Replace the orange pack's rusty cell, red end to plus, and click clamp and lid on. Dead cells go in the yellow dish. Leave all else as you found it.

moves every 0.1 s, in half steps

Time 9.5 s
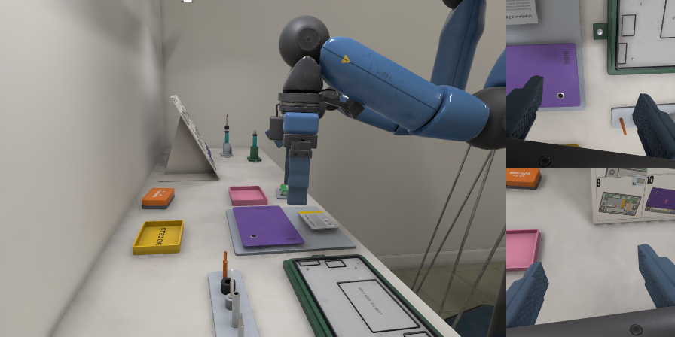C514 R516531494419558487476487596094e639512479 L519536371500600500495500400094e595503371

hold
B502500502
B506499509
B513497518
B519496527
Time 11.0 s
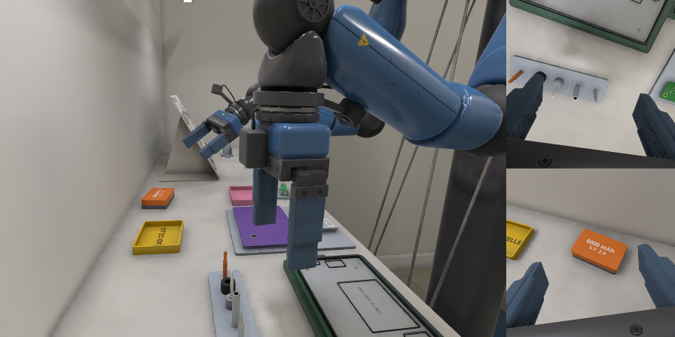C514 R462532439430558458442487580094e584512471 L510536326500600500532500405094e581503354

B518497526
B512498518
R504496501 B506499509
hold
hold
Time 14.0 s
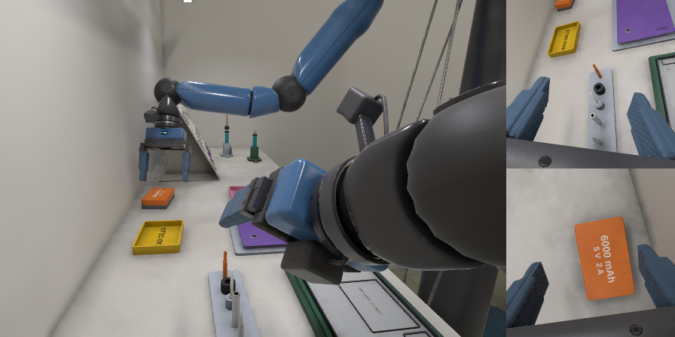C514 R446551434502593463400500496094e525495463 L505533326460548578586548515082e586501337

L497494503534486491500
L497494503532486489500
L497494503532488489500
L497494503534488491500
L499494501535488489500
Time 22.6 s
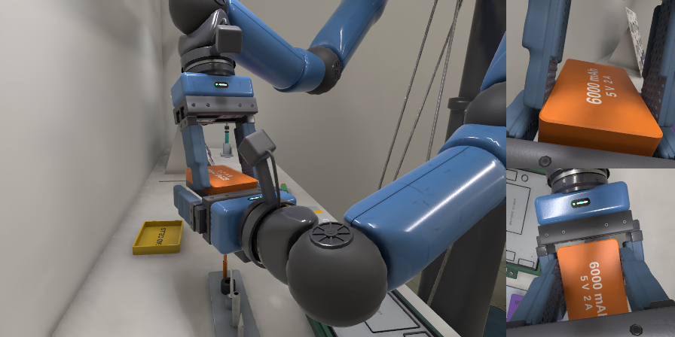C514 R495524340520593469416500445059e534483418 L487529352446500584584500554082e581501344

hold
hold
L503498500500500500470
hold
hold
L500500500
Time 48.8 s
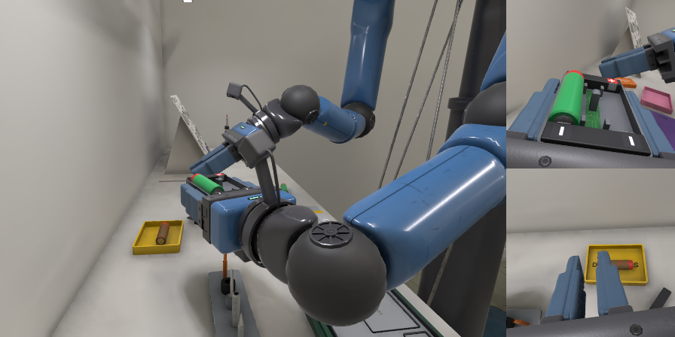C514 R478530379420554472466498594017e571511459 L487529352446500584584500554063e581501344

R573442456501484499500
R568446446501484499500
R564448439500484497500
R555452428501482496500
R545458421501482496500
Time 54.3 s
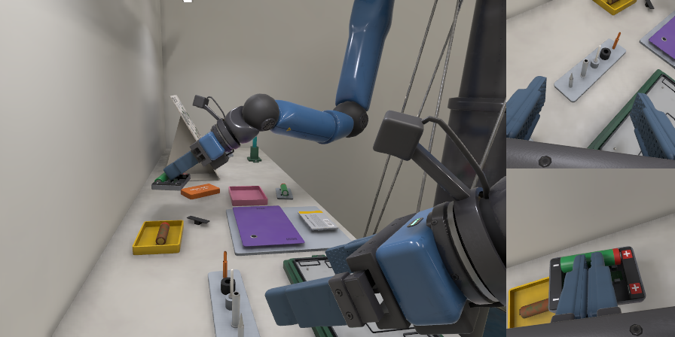C514 R456539409418557502503500600005e566511458 L516539314440557556568500573088e599507345

R455542587500534500500
R466550573500532500500
R476554554500526500500
R484552534501518501500
R492548517501510501500
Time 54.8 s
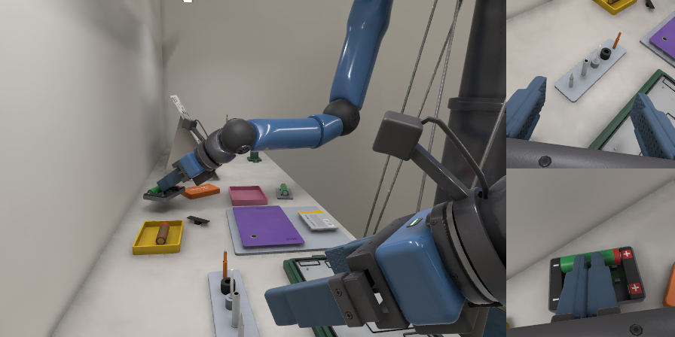C514 R447553427421557524529500596005e560509456 L515539314440557556568500573088e599507345

R499538507500504500500
R501526501
R501516499500500500511
hold
hold
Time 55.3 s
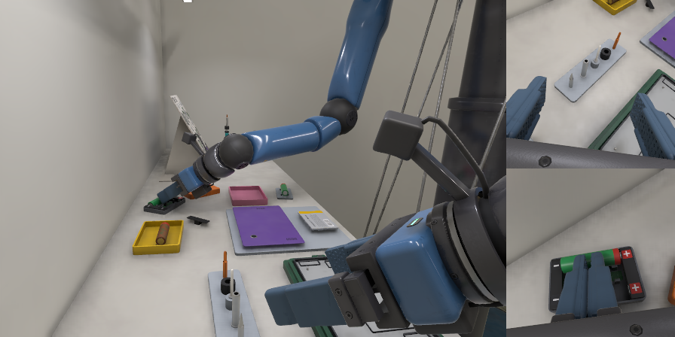C514 R447560428422557525531500595005e558509455 L515539314440557556568500573088e599507345

hold
hold
R501500501
hold
hold
hold
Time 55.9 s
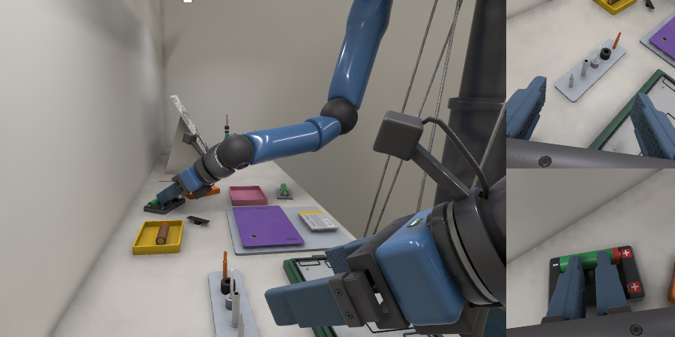C514 R447560428422557525531500595016e558509456 L515539314440557556568500573088e599507345

R500482500
R504462501500500500540
R520448505499498499540
R538440509499494499540
R558440514499490499540
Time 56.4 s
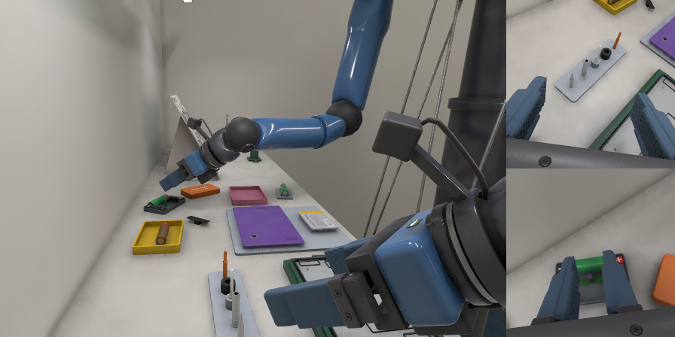C514 R451550429422558523529500596034e564511459 L515539314440557556568500573088e599507345

R575444520499488499540
R585454524499488499527
R588462526500490497500
R591472529500490497500
R594480532500490497500
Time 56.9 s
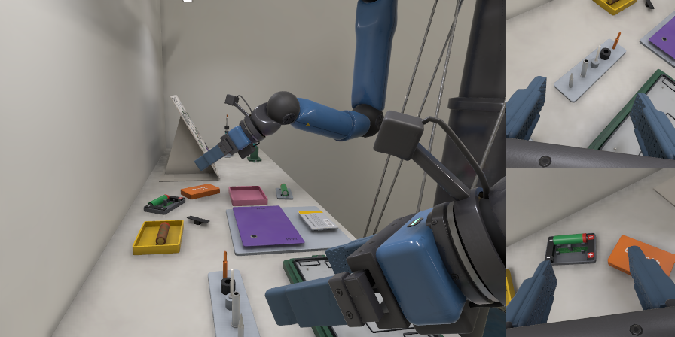C514 R474538435421560514518501598075e585512474 L515539314440557556568500573088e599507345

R595488533500492497500
R597492535500492497500
R596500536500492497500
R596506536500492497500
R594512538500492497500
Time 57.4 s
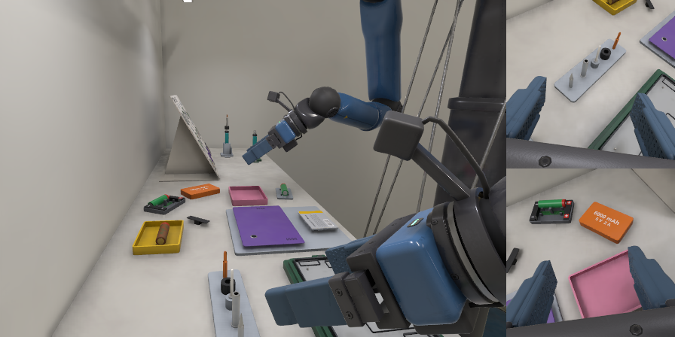C514 R501536444422562507510501600075e606504494 L515539314440557556568500573088e599507345

R591518538498492496500
R589526538500492494500
R584532536501492496500
R570536534501494496500
R552540530501496496500
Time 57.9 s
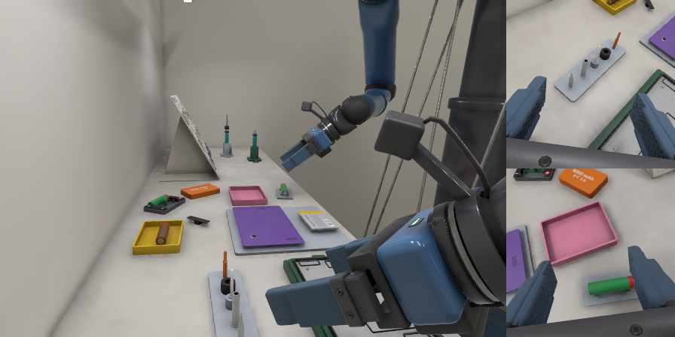C514 R525543454424565502503501600075e608489521 L516539314440557556568500573088e599507345

R526536519
R507528510
R500516503500500500500
hold
hold
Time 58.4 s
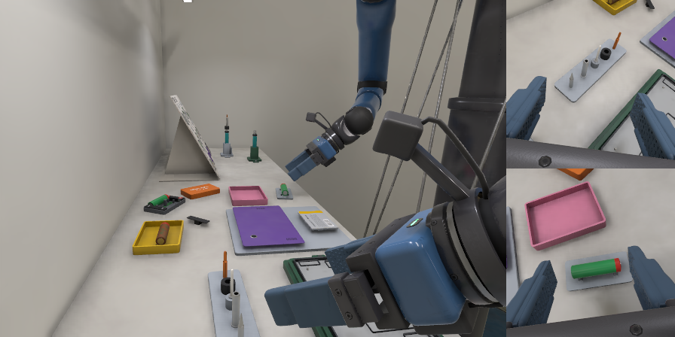C514 R528549457424565501502500600075e604487525 L515539314440557556568500573088e599507345

hold
hold
hold
R490510502
R482522502
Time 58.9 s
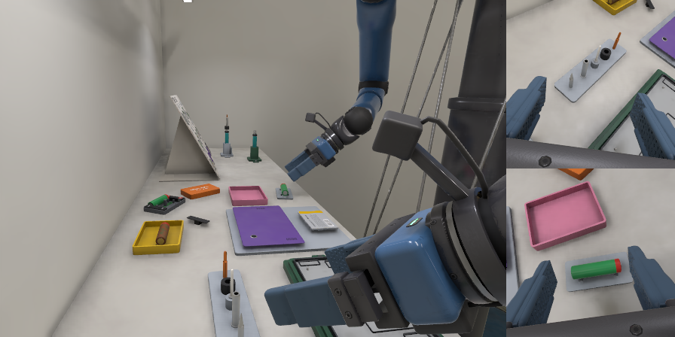C514 R527551457425566501502500600075e608487523 L515539314440557556568500573088e599507345

R477528503
R480530503
R487526502
R497520500
R500512500
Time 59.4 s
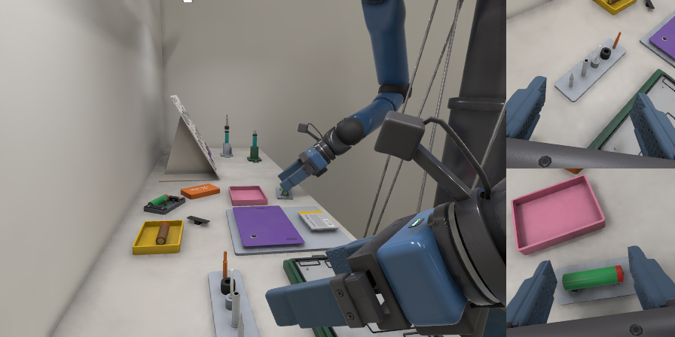C514 R523558457424565501502500600075e618491512 L515539314440557556568500573088e599507345

hold
hold
R500498500500500500478
hold
hold
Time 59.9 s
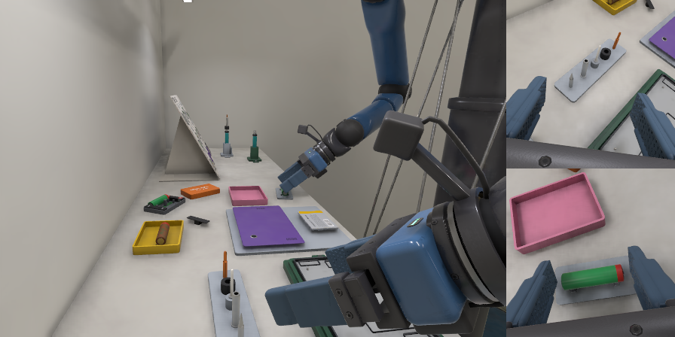C514 R523558458424565501502500600075e618491511 L515539314440557556568500573088e599507345

hold
hold
hold
hold
hold
R499482499
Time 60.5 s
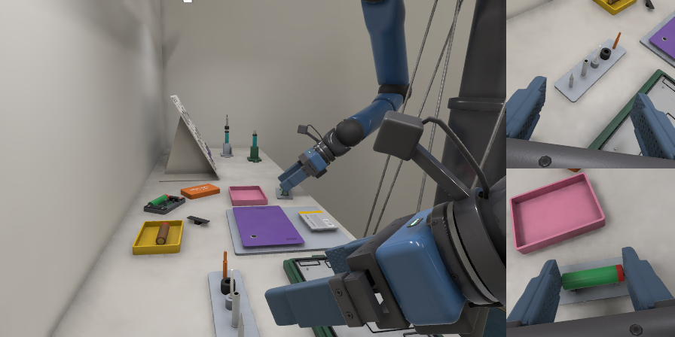C514 R523558458424565501502500600064e618491511 L515539314440557556568500573088e599507345

R496466496
R484458485500500503500
R467454474499502507500
R444458457499506510500
R430466446500508511500
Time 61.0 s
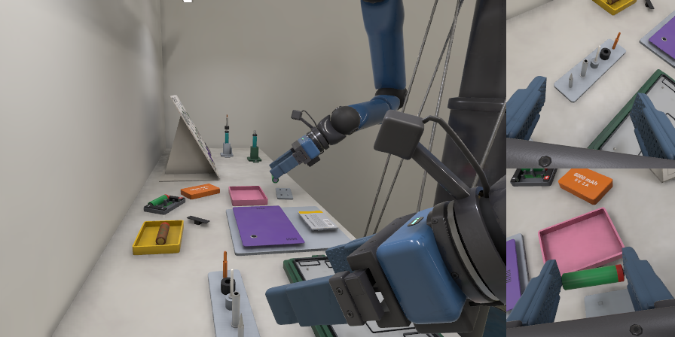C514 R513547450421561503504501600064e615495508 L516539314440557556568500573088e599507345

R421476441502508510500
R417482442503510508500
R417490445504512507500
R418496447504512507500
R415500449507514507500
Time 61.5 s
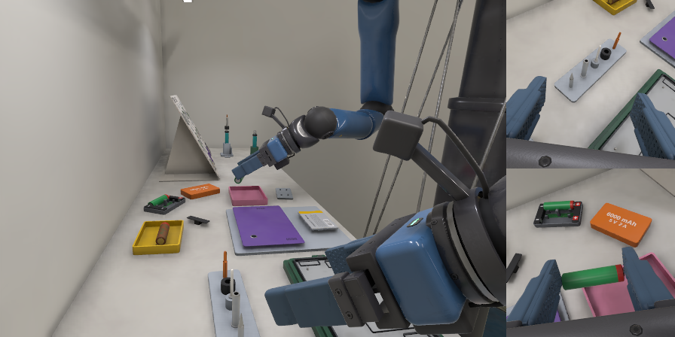C514 R490544435417555514515498599064e596508487 L515539314440557556568500573088e599507345

R416504452509514505500
R414508454509516505500
R414512459510518504500
R420516468509514503500
R430518477504510501500
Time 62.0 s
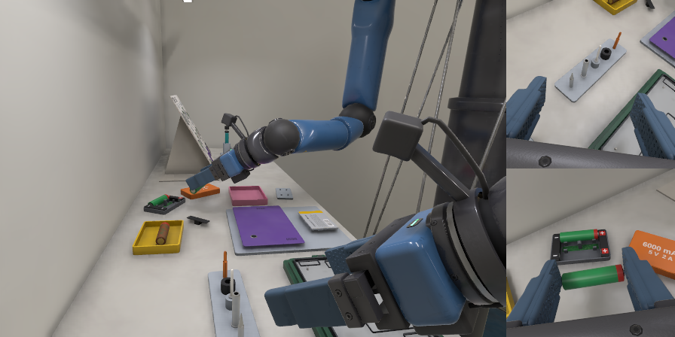C514 R467547424419550530530490595064e573512464 L515539314440557556568500573088e599507345

R446518490
R465514497
R484508502
hold
R501500501
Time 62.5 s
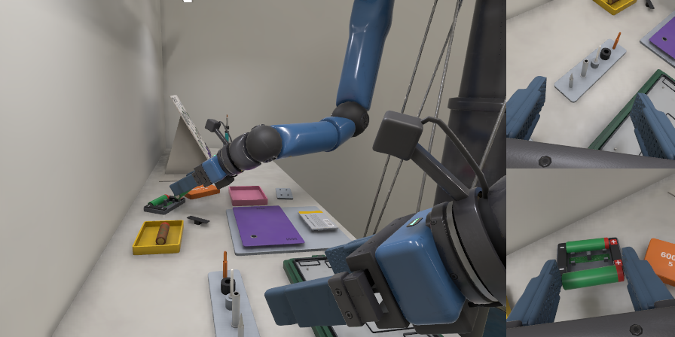C514 R460550424419550531531490595064e567511458 L515539314440557556568500573088e599507345

hold
R497500500
R487504505501500499500
R476508508
R469512509
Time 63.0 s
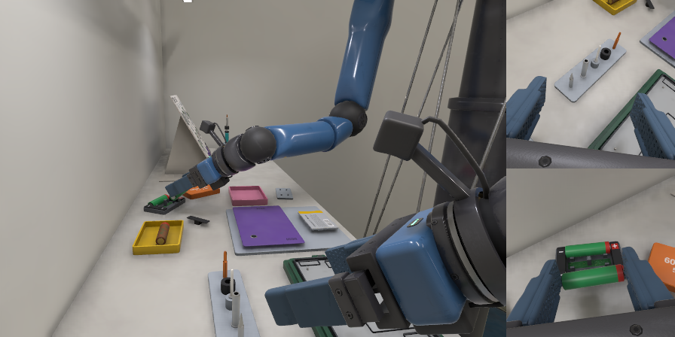C514 R456551425419550532531489595064e565510457 L515539314440557556568500573088e599507345

R469514509
R477516506
R486514503
R494512503
R500512500
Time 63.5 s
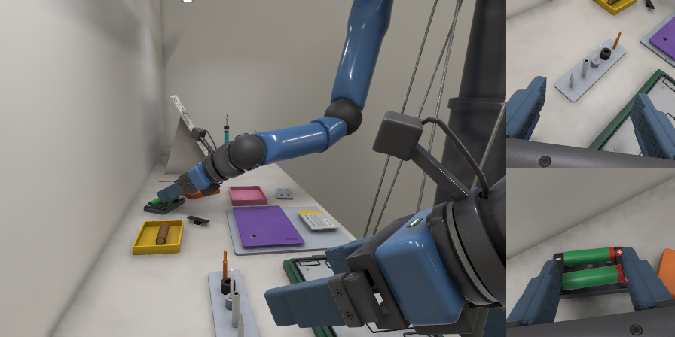C514 R452555426419550532531489595064e561510455 L515539314440557556568500573088e599507345

R500508497
R498504496499500501500
R500504497489500503500
R501506501480500506500
R502508504
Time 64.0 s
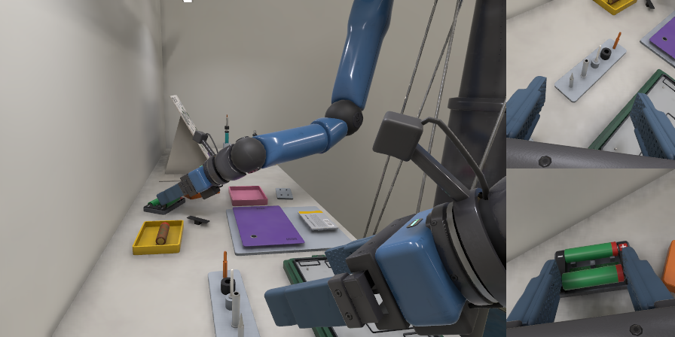C514 R451557426418550527531499595064e562510456 L515539314440557556568500573088e599507345

R503512503496498502500
R501512501
R501516501
R500516500
R500516500
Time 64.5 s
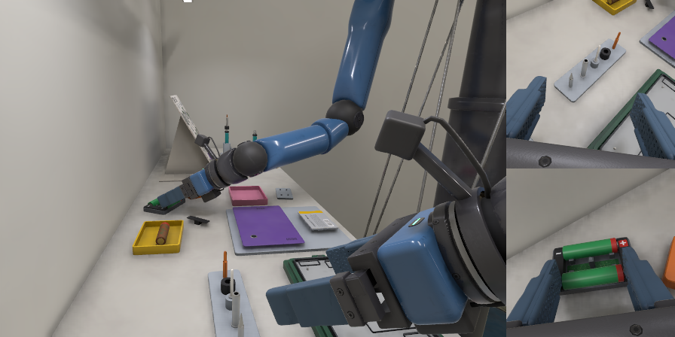C514 R452559426417549526530500595064e562510457 L516539314440557556568500573088e599507345

hold
hold
hold
R501506501
R501500501498500496511
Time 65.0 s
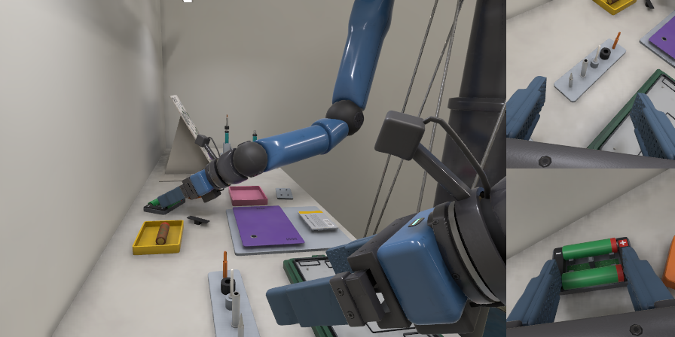C514 R452559426417549526530500595064e562510457 L516539314440557556568500573088e599507345

R500498500
R500496500
hold
R501496501
R500484500500500503500
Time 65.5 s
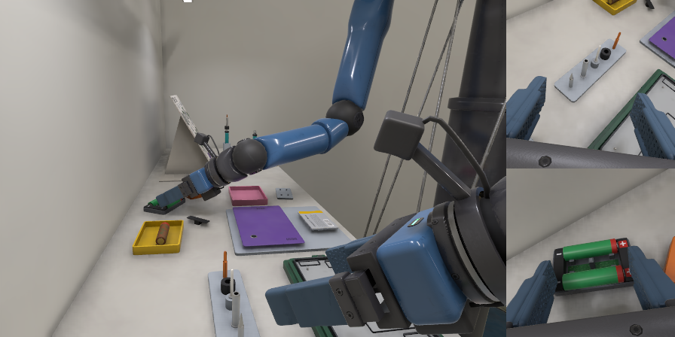C514 R452558426417550526530500595075e563510457 L516539314440557556568500573088e599507345

R500470500499496507494
R501466499499488516500
R504470498499482524500
R507474498499478527500
R508478497501474525500
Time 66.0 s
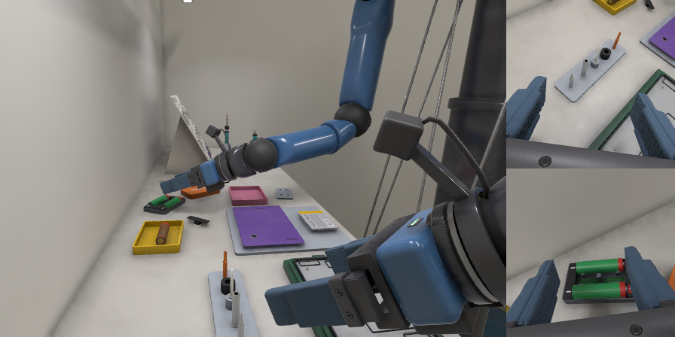C514 R453550426407534513515505599069e570512462 L515539314440557556568500573088e599507345

R510480496500472523500
R511482494500470520500
R514482494499468518500
R518482493502468516500
R521484490503466511500
